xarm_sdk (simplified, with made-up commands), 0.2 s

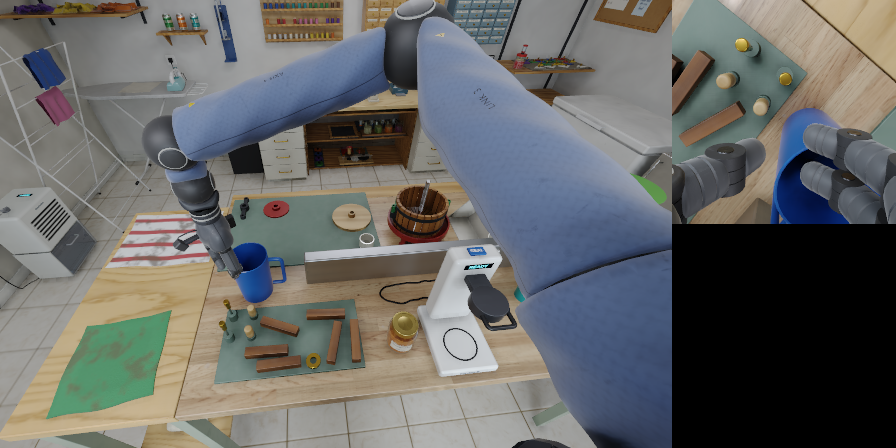R 637 190 226, 1 -1 -100, 85 52 1, 26, tips 0 -25 177, 15 23 178, -15 23 178. Base. Head -9 43. Camera 140 -14 814, 72 -11 -69, -15 -99 0
arm.set_servo_cartesian([637.2, 190.0, 226.3, 179.6, 0.9, 121.5])
arm.set_gripper_position(144)
arm.move_thumb(0.0, -25.0, 176.5)
arm.move_index(15.2, 23.0, 177.8)
arm.move_middle(-15.2, 23.5, 178.2)
base.move(0.0, 0.0, 0.0)
head.move(-8.7, 43.1)

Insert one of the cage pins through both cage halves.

arm.set_servo_cartesian([615.6, 227.6, 186.4, 179.5, 0.5, 120.9])
arm.set_gripper_position(148)
arm.move_thumb(0.0, -25.5, 176.9)
arm.move_index(15.2, 22.7, 177.8)
arm.move_middle(-15.2, 23.8, 178.3)
